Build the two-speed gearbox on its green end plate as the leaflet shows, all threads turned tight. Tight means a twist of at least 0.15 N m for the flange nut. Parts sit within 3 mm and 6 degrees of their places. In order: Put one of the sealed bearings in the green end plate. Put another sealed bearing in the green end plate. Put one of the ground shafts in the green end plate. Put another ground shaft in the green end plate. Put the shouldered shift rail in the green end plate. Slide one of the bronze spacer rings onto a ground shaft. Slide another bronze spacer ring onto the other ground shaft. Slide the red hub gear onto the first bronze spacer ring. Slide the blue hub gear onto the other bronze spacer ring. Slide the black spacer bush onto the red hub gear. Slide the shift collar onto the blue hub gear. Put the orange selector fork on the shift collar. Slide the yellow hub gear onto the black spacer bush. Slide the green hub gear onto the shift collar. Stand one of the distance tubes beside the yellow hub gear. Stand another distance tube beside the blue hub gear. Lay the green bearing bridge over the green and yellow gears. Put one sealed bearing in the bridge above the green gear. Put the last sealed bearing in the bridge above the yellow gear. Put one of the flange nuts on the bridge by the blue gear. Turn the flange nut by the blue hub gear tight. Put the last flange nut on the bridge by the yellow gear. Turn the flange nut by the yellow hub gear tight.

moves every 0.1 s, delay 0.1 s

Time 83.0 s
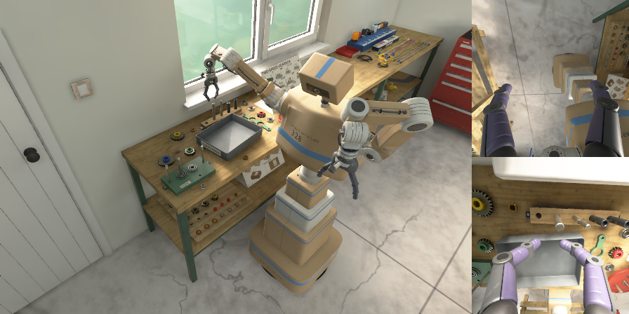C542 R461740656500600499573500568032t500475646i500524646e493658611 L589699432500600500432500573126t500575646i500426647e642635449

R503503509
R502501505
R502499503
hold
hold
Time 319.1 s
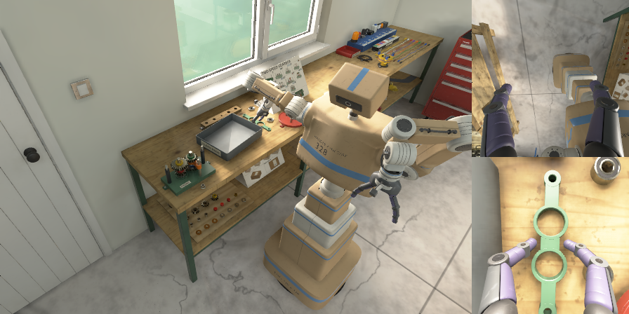C542 R534786659471591531573500569044t500469646i500530646e522689612 L614699407500600500432500573126t500575646i500426647e667635424

hold
hold
R501499500
hold
R500499500
Rt500501500
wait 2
R502500500t500511500i500488500
Rt500512500
Rt500505500i500495500
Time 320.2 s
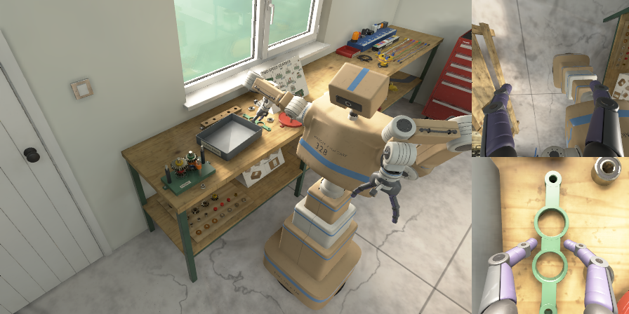C542 R533786659471591531573500569041t500471646i500529647e522689612 L614699407500600500432500573126t500575646i500426647e667635424

Rt500508498i500488497
Rt500514494i500478491
Rt500520492i500471488
hold
Ri500472488
Rt500519493
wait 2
R501491499
R499481497500499500500
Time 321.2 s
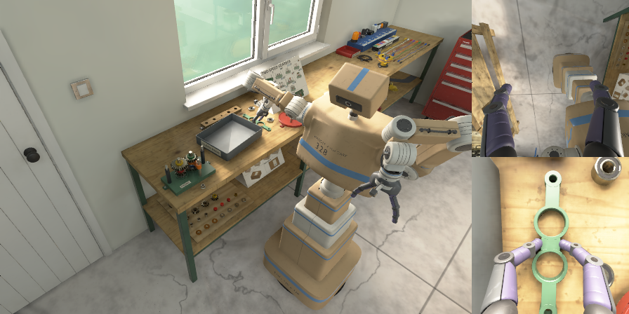C542 R534786659471591531573500569026t500479645i500521646e522689612 L614699407500600500432500573126t500575646i500426647e667635424

R494469492501496500500
R489460485501494500500
R484460480500493500500e493468478
R480466476499491500500
R475475471499489500500
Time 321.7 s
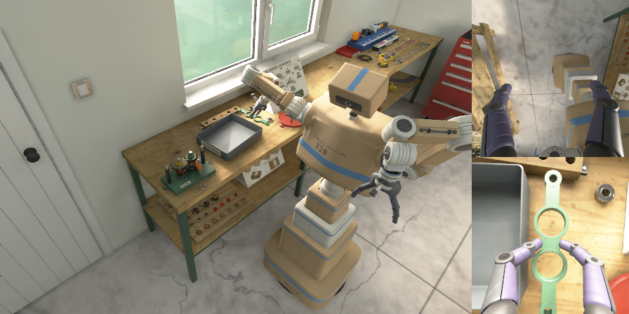C542 R527770652469590529566499575026t500479646i500521646e518678604 L614699407500600500432500573126t500575646i500426647e667635423

R470483466500487500500
R468488463500485501500
R467489463499485501500
R467489463499485500500
R468489463500485500500
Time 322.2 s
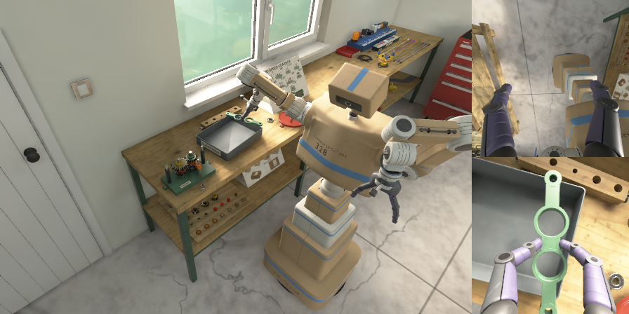C542 R509763632462591519544499590026t500479646i500521646e514666587 L614699407500600500432500573126t500575646i500426647e667635424

R468488463500486500500
R468488463499486500500
R467488462499485501500
R467489463499485501500e501493469
R467489463500485500500e503494469
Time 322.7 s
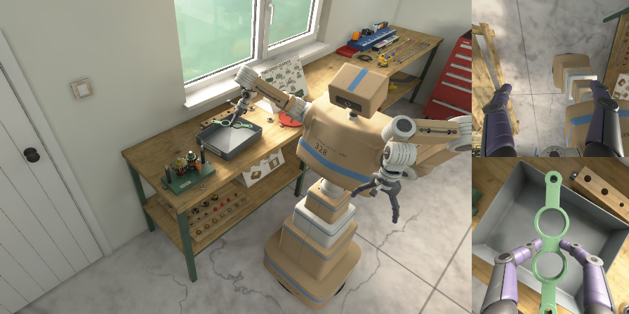C542 R491758611459591508518500598026t500479646i500521646e511661567 L614699407500600500432500573126t500575646i500426647e667635424

R468488464500486500500e503496471
R467487462500486501500e503498473
R468488463500486501500e503500477
R467489463499485500500e503501481
R467488463499485500500e503501484
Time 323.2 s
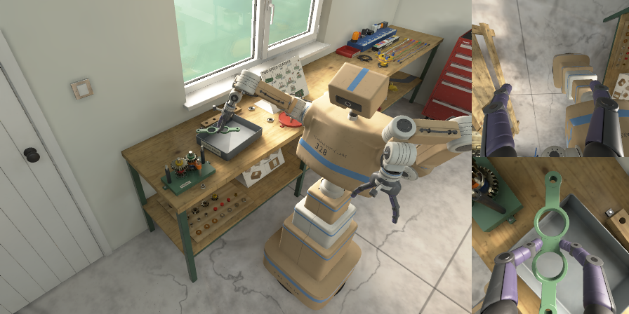C542 R472754591458591497491499600026t500479646i500521646e513659552 L614699407500600500432500573126t500575646i500426647e667635423

R467488463500486501500e502501486
R468488463500486501500e500503490
R468488463500485501500e499504494
R468488464499486501500e497505499
R466488462499485501500e495507502
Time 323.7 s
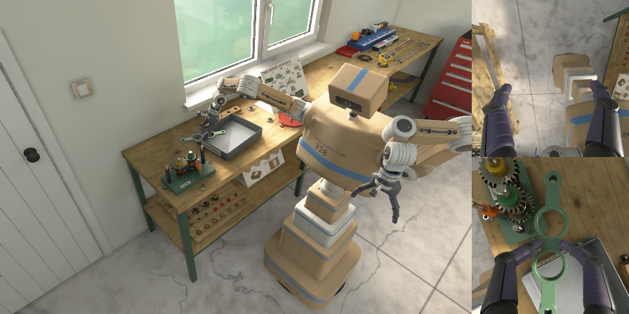C542 R453749570461591485464499593026t500479646i500521646e513660545 L614699407500600500432500573126t500575646i500426647e667635424

R467489463500485501500e493509506
R468490464500486501500e490513511
R468490464499486501500e488517516
R472492469500488501500e487519518
R478493475500490501500
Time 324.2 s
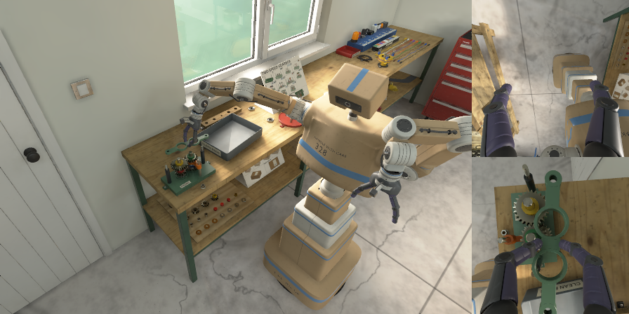C542 R434745549467591475440500580026t500479646i500521646e509667549 L614699407500600500432500573126t500575646i500426647e667635424

R485494483499493501500
R491494489499495501500
R496495494
R499495497
hold
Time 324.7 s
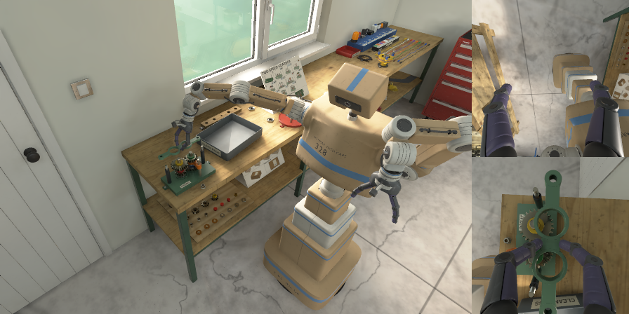C542 R427744542469591472432500574026t500479646i500521646e504675557 L614699407500600500432500573126t500575646i500426647e667635424

hold
hold
R503497500
hold
hold
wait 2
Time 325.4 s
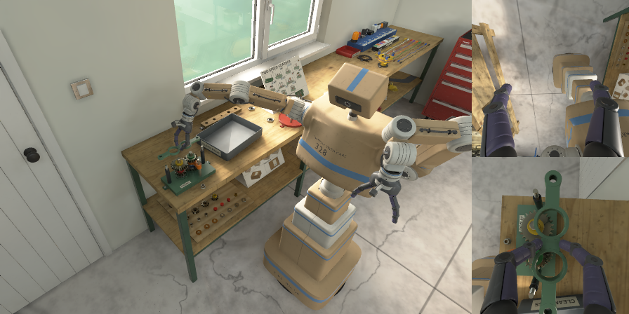C542 R427744542469591472432500574026t500479646i500521646e504675558 L614699407500600500432500573126t500575646i500426647e667635424

R504497500
hold
R504497499
hold
hold
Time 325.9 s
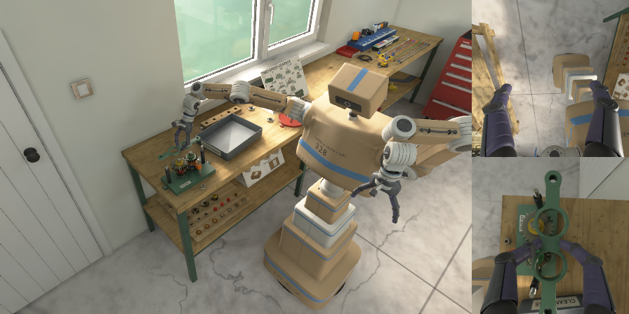C542 R427744542469591472432500574026t500479646i500521646e504674557 L614699407500600500432500573126t500575646i500426647e667635424

R503496500
R505497498500499500500
R508499494
R512501490
R515502488
R514503488
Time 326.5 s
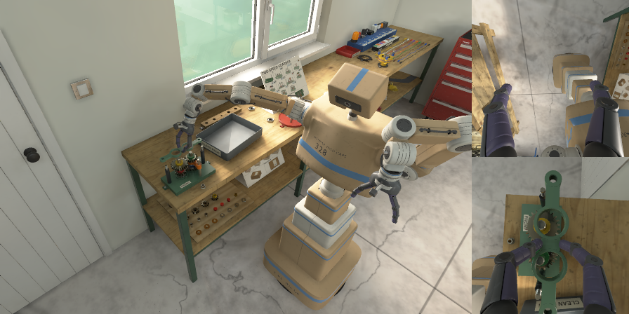C542 R430745538470591471432500573026t500479646i500521646e506673553 L614699407500600500432500573126t500575646i500426647e667635424

R511505492
R507506496
R504505499
R503504500
R503503500
